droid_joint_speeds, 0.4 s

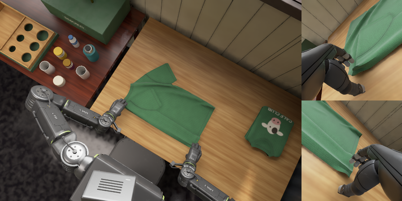R joints 59 69 -116 142 -12 -74 103, 337 -212 38, 15 0 -99, 99 0 15, 53, tips 13 7 105, 18 72 106, 3 72 105, -10 73 102, -23 74 92. L joints 61 71 -118 142 -12 -71 103, 338 221 39, 16 0 -99, -99 0 -16, 52, tips 12 -7 105, 18 -72 106, 3 -72 106, -11 -72 102, -23 -74 92. Torso joints 743. Base. Camera 268 2 1248, 16 9 -98, 51 -86 0

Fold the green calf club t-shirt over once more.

[0.01, 0.01, 0.01, 0.02, 0.02, 0.00, -0.01, 0.32, -0.001, -0.003, 0.000, 0.000, 0.000, 0.000, 0.000, 0.000, 0.000, 0.000, 0.000, 0.000, 0.000, 0.000, 0.000, 0.01, 0.01, 0.01, 0.02, 0.03, 0.00, -0.02, 0.32, 0.000, 0.000, 0.000, 0.000, 0.000, 0.000, 0.000, 0.000, 0.000, 0.000, 0.000, 0.000, 0.000, 0.003, 0.002, 0.000, 0.000, 0.000, 0.000]
